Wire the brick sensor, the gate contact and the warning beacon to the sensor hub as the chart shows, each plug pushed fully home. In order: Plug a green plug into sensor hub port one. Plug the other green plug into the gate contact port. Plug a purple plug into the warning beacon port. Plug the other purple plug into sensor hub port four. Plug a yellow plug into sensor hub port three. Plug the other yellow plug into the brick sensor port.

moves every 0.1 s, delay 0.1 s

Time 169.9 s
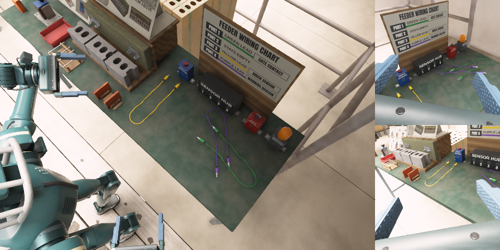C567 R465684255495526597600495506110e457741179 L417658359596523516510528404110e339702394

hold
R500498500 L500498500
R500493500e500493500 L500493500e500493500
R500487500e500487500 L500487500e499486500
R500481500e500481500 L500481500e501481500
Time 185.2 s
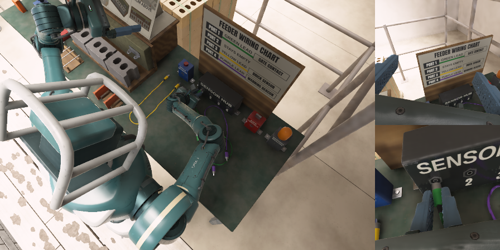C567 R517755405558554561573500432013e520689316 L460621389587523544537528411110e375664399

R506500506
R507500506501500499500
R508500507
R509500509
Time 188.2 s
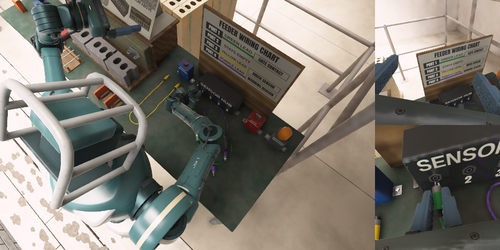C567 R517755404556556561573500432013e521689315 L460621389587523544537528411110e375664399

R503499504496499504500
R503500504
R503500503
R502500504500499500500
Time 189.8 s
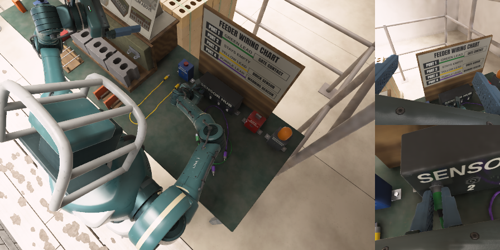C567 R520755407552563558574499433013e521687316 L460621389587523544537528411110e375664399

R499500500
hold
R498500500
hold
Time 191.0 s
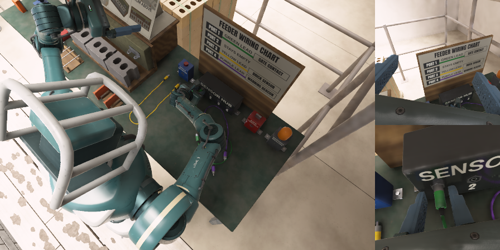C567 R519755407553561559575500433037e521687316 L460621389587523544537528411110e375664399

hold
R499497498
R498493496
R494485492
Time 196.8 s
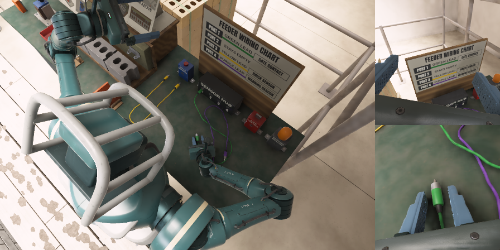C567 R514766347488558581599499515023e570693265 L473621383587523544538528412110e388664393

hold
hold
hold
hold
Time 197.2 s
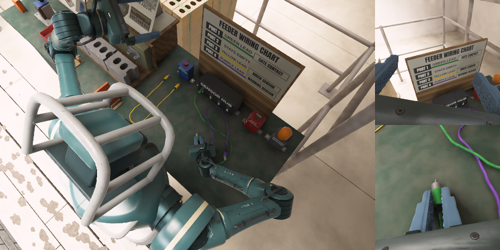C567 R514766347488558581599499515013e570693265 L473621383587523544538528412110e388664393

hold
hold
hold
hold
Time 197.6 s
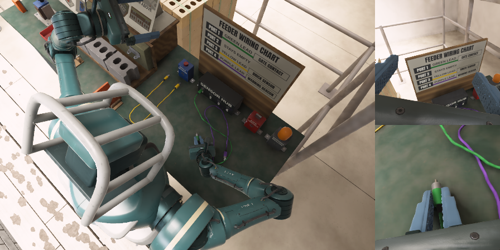C567 R514766347488558581599499515013e570693265 L473621383587523544538528412110e388664393

hold
R500491500
R504482500500501500500
R519475500500508500500
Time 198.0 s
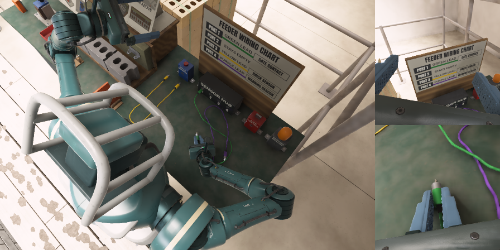C567 R514763347489558581599499514013e571690265 L473621383587523544538528412110e388664393

R535474500500517500500
R548482500500525500500
R555493499500529499500
R557500498500531499500
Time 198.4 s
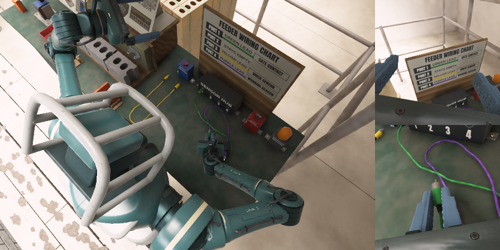C567 R533755346516558580598499481013e573686260 L473621383587523544538528412110e388664393

R556501498501531499500e499504500
R557500497501530499500
R556500498500527499500
R549501503500520500500
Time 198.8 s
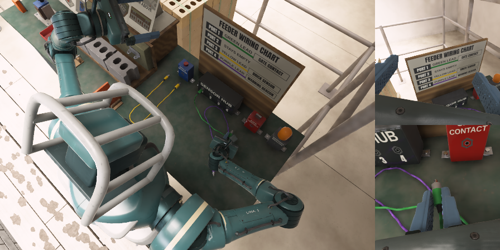C567 R557755345549556567581499442013e573687259 L473621383587523544538528412110e388664393

R539500509500512500500
R526500511
R514500510
R506500506
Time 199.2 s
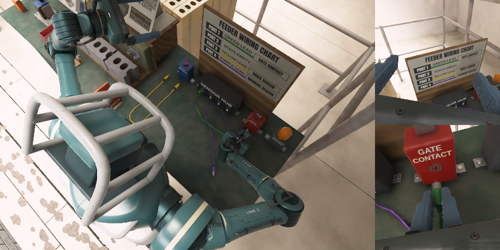C567 R570755349556556561574499433013e573687261 L473621383587523544538528412110e388664393

hold
hold
hold
hold
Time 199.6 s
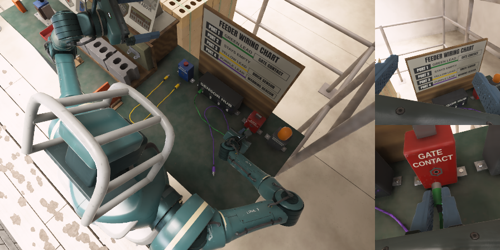C567 R570755350555556561575499433013e573687261 L473621383587523544538528412110e388664393

hold
hold
hold
hold
hold
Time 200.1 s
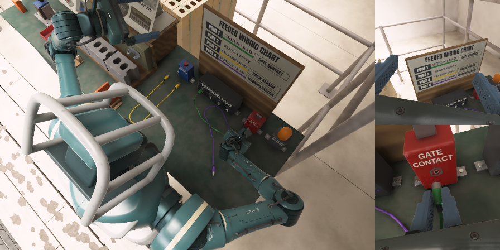C567 R570755350555556561575499433013e573687261 L473621383587523544538528412110e388664393

R501500501500501500500
R502500502
R503500503500501500500
R504500503
R504500504500501500500
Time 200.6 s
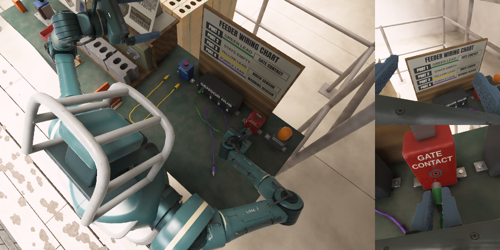C567 R571755351556556560574499432013e573687262 L473621383587523544538528412110e388664393

R504500504
R504500504499501500500
R504500503
R503500503500500500500
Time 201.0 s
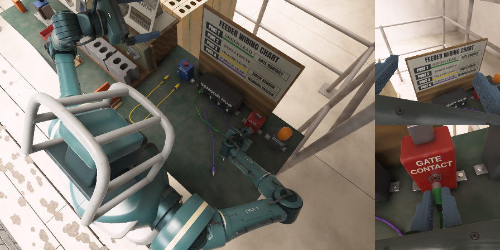C567 R573755352557557559573499431013e572687263 L473621383587523544538528412110e388664393

R503500504
R504500504
R505500505
R506500506
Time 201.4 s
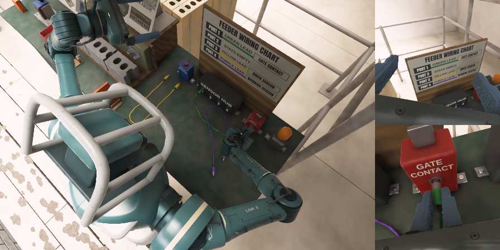C567 R574755353557557559573499431013e572687263 L473621383587523544538528412110e388664393

R506500507
R507500508
R508500509
R507500508
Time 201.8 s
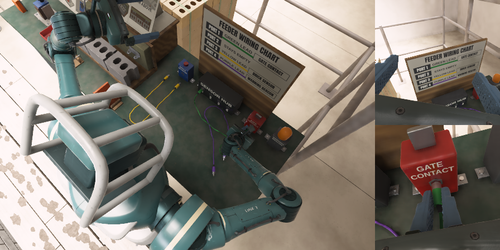C567 R575755354557557559573499431013e572686264 L473621382587523544538528412110e388664393

hold
hold
hold
R503500504
R501500501
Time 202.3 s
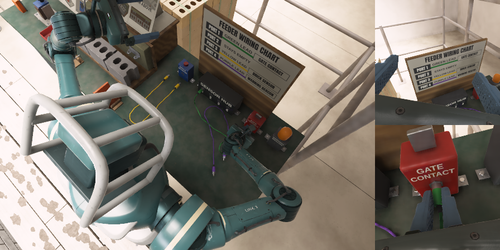C567 R575755354557558559573499431013e572686264 L473621382587523544538528412110e388664393

R500500500
R499500500
hold
hold
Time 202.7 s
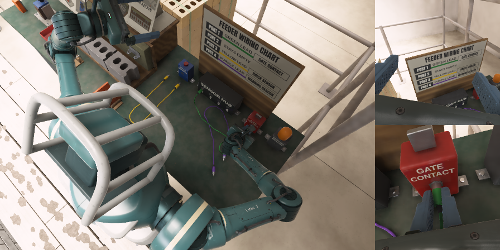C567 R575755354557557559573499431013e572687264 L473621383587523544538528412110e388664393

hold
R499500499500500500525
hold
hold
hold
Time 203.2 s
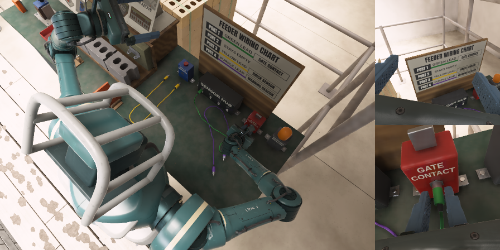C567 R574755354557557559573499431031e572687264 L473621383587523544538528412110e388664393

hold
hold
R500498500
R497493497
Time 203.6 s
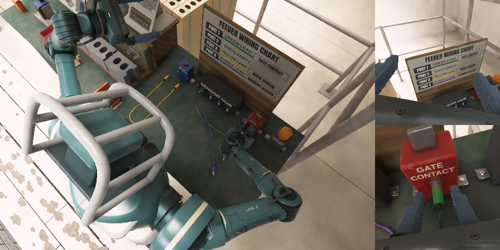C567 R574755354557557559573499431038e572687264 L473621383587523544538528412110e388664393

R493486492500499500500
R486479484500496500500e507485485
R479476477500493500500
R475483471500489500500
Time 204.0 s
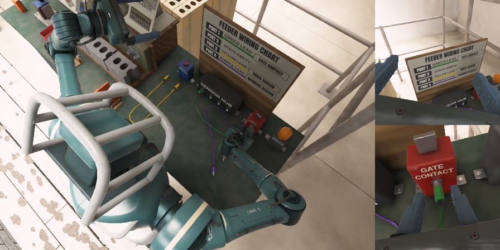C567 R570748349555557561575499434038e575682257 L473621383587523544538528412110e388664393

R472493468501485500500
R472501468501483500500
R473505469500483500500
R473508469500483500500
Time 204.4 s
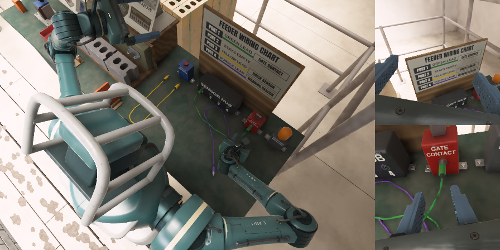C567 R558746336540556572588499452038e576680241 L473621383587523544538528412110e388664393

R472509469501483500500
R474510471501486500500
R477510473500489500500e492508470
R484507482500494500500e494507480
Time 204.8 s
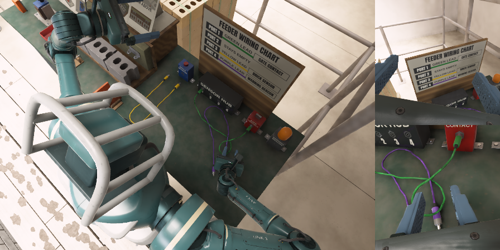C567 R547750322523556579596499473038e574682227 L473621383587523544538528412110e388664393

R491504489500497500500e497502491
R496502495
hold
hold
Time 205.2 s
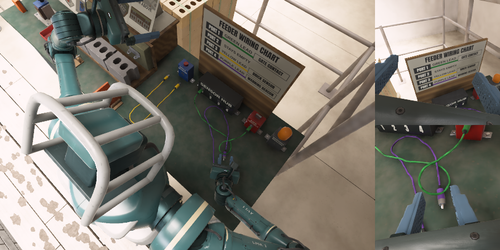C567 R543752318520556580597498477038e573683224 L473621383587523544538528412110e388664393

R501501501500500501490
R500506501500501501500
R500513502
R501521504500502500500
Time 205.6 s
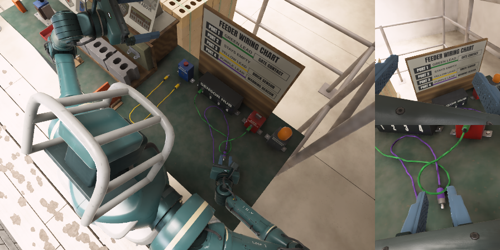C567 R543753318520556580597499476028e573684226 L473621383587523544538528412110e388664393

R502526507500503500500
R502524508
R501519507
R501513505
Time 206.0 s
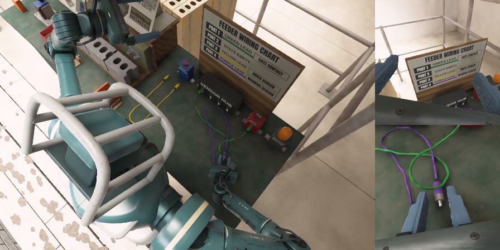C567 R544763321522556580597499474028e573691232 L473621383587523544538528412110e388664393

R501508504
R501504503
hold
hold
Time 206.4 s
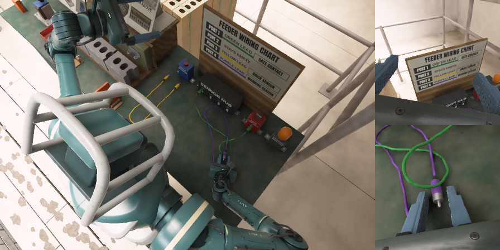C567 R545766323522556580597499474028e572692233 L473621383587523544538528412110e388664393

R500500500500500500472
hold
hold
hold
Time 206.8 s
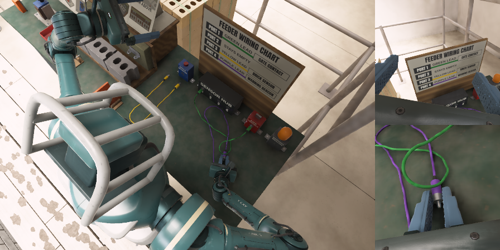C567 R545766323522556580597499474014e572692233 L473621383587523544538528412110e388664393

hold
hold
R499500497
R498499491
R497498486500498500500
